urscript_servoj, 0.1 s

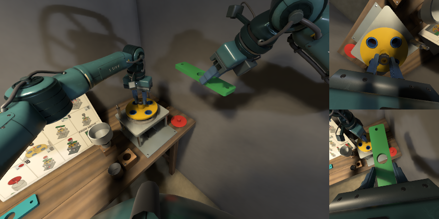R joints 81 53 -49 121 -97 94 34, 453 -177 386, 47 28 -84, 49 -87 -1, 47. L joints 87 3 -86 42 -95 90 -161, 607 52 195, 0 0 -100, 34 94 0, 30. Torso joints 443. Base. Camera 113 -8 578, 74 -7 -67, -10 -99 0
servoj([1.4063, 0.9226, -0.8524, 2.1115, -1.6919, 1.6446, 0.5948]) # right
rq_move(147) # right
servoj([1.5158, 0.0492, -1.4965, 0.7280, -1.6606, 1.5780, -2.8073]) # left
rq_move(186) # left
set_torso([0.443])
set_base([0.000, 0.000, 0.0000])

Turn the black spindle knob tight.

servoj([1.4056, 0.9242, -0.8513, 2.1123, -1.6915, 1.6433, 0.5943]) # right
rq_move(173) # right
servoj([1.5162, 0.0459, -1.4975, 0.7250, -1.6599, 1.5777, -2.8266]) # left
rq_move(195) # left
set_base([0.000, 0.000, 0.0001])
